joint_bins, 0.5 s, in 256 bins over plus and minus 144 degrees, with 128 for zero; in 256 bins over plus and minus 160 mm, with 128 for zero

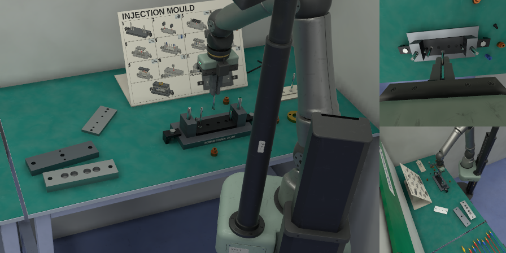R joints -40 14 0 116 -1 50 11, 369 272 154, 1 -1 -100, 49 -87 1, 4. Torso joints 469. Base. Camera -1151 245 1173, 79 5 -61, 11 -99 7

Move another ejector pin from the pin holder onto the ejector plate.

127 131 129 130 128 123 130 1 128 128 128 128
